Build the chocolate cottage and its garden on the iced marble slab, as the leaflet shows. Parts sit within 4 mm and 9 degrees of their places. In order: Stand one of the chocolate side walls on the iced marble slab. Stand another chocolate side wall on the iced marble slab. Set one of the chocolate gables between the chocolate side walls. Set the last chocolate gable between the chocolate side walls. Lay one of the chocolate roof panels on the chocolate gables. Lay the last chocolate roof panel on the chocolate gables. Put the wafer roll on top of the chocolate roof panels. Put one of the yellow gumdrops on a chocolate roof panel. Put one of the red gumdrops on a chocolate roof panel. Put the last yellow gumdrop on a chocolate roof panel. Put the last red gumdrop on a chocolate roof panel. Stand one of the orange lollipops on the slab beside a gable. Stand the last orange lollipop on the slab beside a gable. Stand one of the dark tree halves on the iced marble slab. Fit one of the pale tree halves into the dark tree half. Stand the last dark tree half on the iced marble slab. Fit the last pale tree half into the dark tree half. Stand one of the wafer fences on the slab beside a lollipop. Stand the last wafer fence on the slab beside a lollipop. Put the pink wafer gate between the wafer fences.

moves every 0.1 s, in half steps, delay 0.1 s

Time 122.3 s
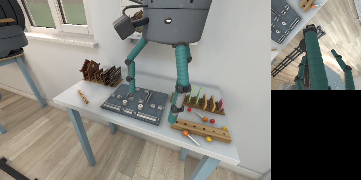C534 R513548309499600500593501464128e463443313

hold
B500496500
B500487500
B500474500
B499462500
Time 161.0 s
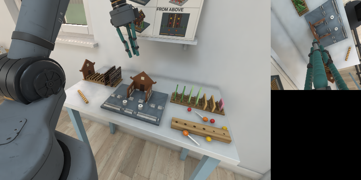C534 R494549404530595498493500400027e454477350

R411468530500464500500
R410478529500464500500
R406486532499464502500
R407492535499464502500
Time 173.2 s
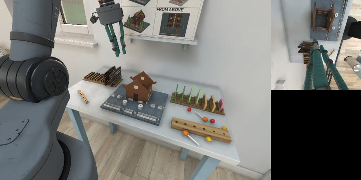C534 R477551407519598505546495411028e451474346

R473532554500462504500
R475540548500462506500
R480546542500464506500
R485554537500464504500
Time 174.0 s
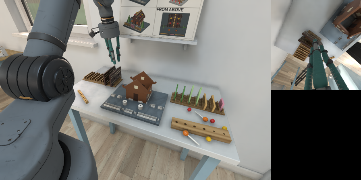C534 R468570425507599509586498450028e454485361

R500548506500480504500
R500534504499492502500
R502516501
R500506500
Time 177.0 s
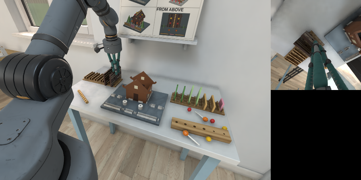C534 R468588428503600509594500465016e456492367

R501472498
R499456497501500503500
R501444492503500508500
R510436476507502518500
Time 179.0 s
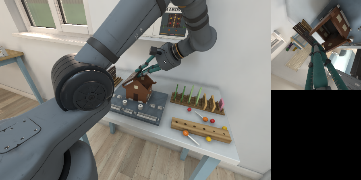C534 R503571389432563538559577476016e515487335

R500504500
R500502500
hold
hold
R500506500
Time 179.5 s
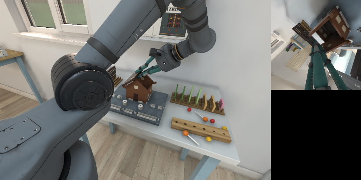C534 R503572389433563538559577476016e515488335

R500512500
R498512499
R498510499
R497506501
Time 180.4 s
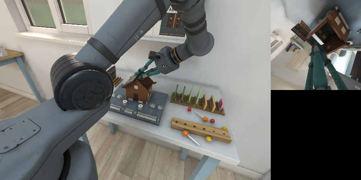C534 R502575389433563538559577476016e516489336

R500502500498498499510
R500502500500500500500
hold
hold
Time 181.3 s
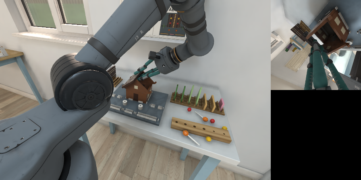C534 R503575389433563538559577476026e516489336

R525468487497500497500
R522458490495500491500
R493448506492498484500
R461442525487496475500
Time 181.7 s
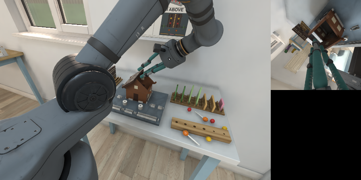C534 R507568387436568536563573473029e515486333

R435454540484496471500
R423468548485498470500
R422478552485498470500
R420482551484496471500
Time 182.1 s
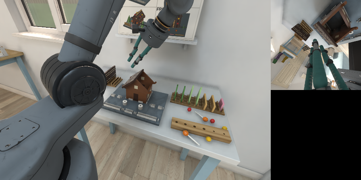C534 R493558396452584526578554468029e494475336

R419488553484496471500e405496536
R418492555485498470500
R420500555485498470500
R424508557485498470500
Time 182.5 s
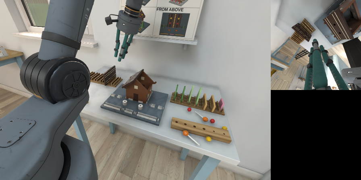C534 R475556407472595514588531465029e473474343

R431522562485498470500
R437536562486498470500
R450554562490498476500
R465568557494498484500
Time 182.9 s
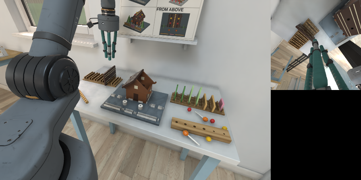C534 R461562421494600502593506464029e458482359

R485578550497498492500
R498576540
R506558526
R507534514
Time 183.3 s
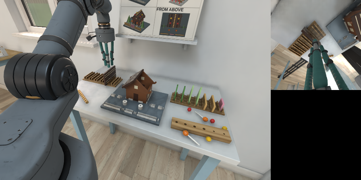C534 R457578430500600498594499465029e453497372

R506516507
hold
hold
hold
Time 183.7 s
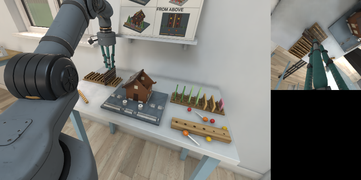C534 R458581432500600499594500465029e454500374

hold
R502506501500502500500
R502512501
R500520500
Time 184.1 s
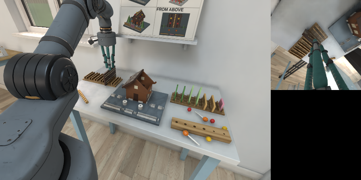C534 R458582432500600499593500464029e454500374

R500524500
R500524500
R500520500
hold
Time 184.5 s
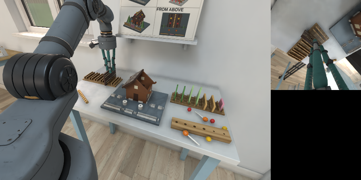C534 R458587431500600499593500464029e454501374

R500502500503500499500
hold
R498500499500500500500
hold
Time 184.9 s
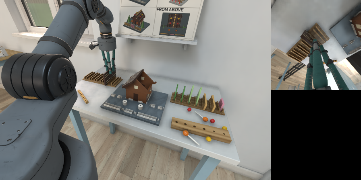C534 R458588431500600500593500464029e454501374

hold
R502500501500500500482
hold
hold
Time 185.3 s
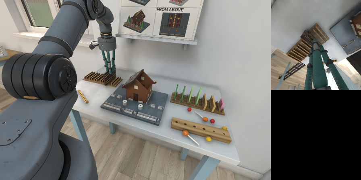C534 R458588432500600500593500464021e454501374

hold
hold
hold
R500500500500500500494
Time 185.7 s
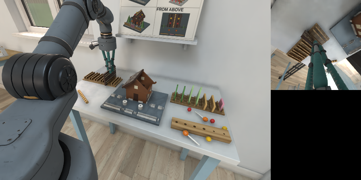C534 R458588432500600500593500464016e454501374

hold
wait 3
R500486500
R500470500
R498454495499500497500
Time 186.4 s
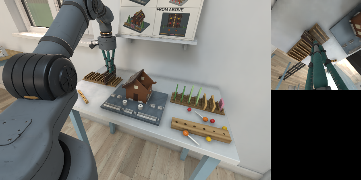C534 R458586432500600500593500464016e454501374

R498442488497500492500
R502430475493500486500
R513420460491502479500
R531420446489502474500
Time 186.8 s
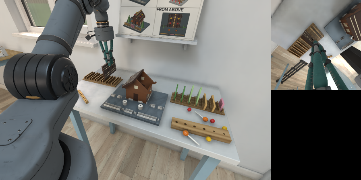C534 R459572428508600497593492464016e452497372

R548426438487502473500
R562442435487502473500
R574456433486500472500
R583464433486500472500
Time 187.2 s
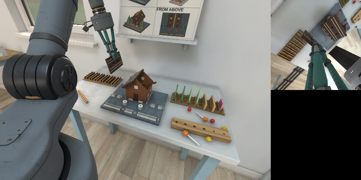C534 R470558415527596490589471465016e449487364

R586470434486502472500
R588478435487502473500
R590484436487502473500
R590496436487502473500
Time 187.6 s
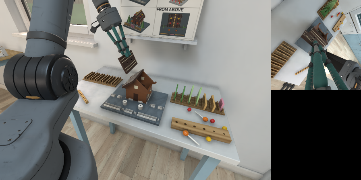C534 R491551400548586481580449468016e452479355

R587512437487502473500
R575538445492502484500e514496488
R559560458
R534564475
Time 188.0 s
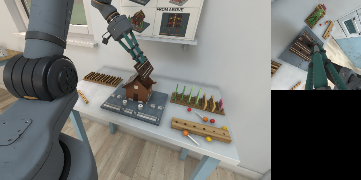C534 R507557389558578476572438471016e455477352

R515554489
R503534497
R499516497
R499508497
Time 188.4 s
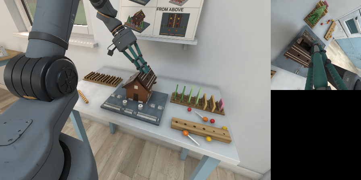C534 R510567386558578476572437471016e457479354

R500506500
hold
hold
hold
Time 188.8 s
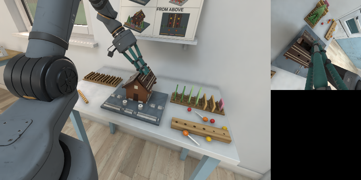C534 R510568387558578476572438471016e457479355

R498506499500498500500
R497512501
R497512501
R500510500
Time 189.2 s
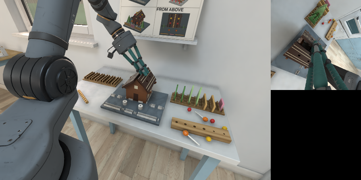C534 R509570387558578477573438471016e457480355

R502506501
R503502499
R503504499
hold
hold
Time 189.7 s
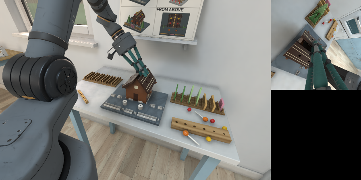C534 R509571387558578477572437471016e457480356

R503504499500500500515
R503504499500500500505
hold
hold
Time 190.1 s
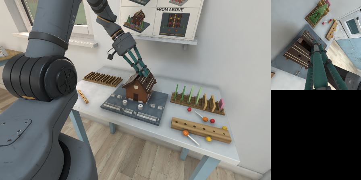C534 R510571387558578477572437471021e457480356

R500502500
R495496502
R490490504
R487484505
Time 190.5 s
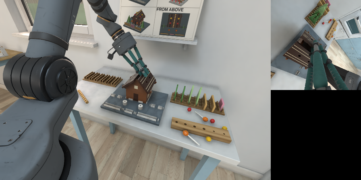C534 R509570387558578477573437471021e457480356

R490484504
R492488503
R495490502
R497494503
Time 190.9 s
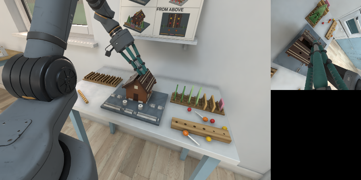C534 R507568388558578477573437471021e456479355

hold
hold
hold
R493490501499498502521
R482476506498496504500
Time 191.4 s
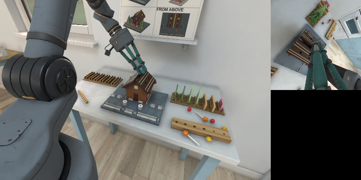C534 R507567388558578477572437471021e455479355

R466456509499488508500
R448442511498478514500
R427448508497474518500
R411466506496472520500
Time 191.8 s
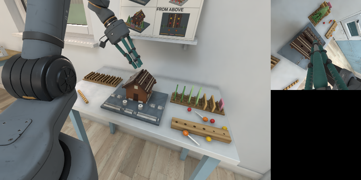C534 R499558390555581481579442479021e452475349

R400486506496472520500
R397502502496472520500
R399512499496472520500
R398522496498472521500
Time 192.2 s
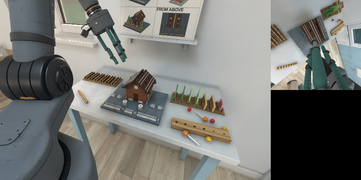C534 R475554391544589491590456502042e444470340

R399528499498472521500
R401534498495472522500
R406540497495472522500
R410548497498472521500
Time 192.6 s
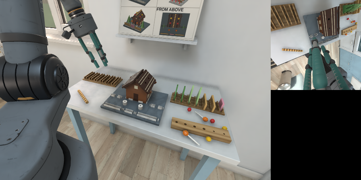C534 R453561390531595497593470523042e438469338

R415556497498472521500
R419566496497472523500
R432576497497472523500
R444584498497472523500
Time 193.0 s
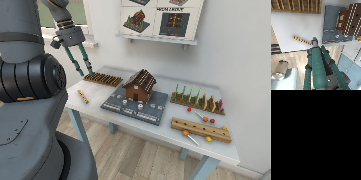C534 R437572389519598499590483541042e435470339

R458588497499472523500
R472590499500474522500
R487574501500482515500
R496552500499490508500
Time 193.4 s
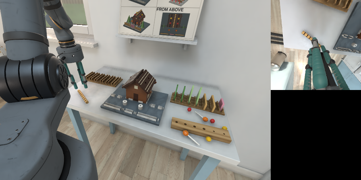C534 R427591388504600500581497559042e434475348

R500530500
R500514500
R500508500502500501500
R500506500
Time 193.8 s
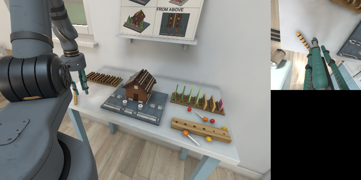C534 R426599388500600499578500563042e435479353

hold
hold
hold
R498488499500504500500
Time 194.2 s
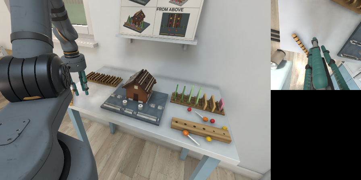C534 R426600388500600500578500563042e435479354

R494472498500510500500
R474452494500518500500
R454446490500526500500
R441478486500530500500
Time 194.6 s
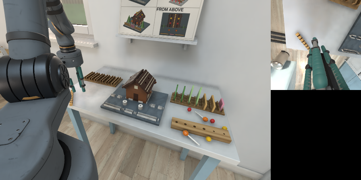C534 R422592387500600500584500554042e434476349

R439520485498530499500
R462542493498524499500
R486544498500516500500
R499530497
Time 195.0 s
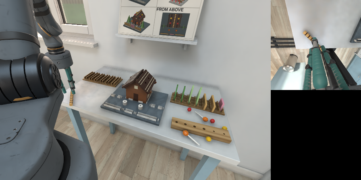C534 R412596385501600499593500537042e426477349

R501514498
R500508500
R500506500
hold
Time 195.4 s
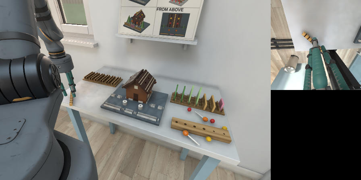C534 R412600385501600500594500535042e424479351

hold
R500500500
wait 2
R501508503
R501516503
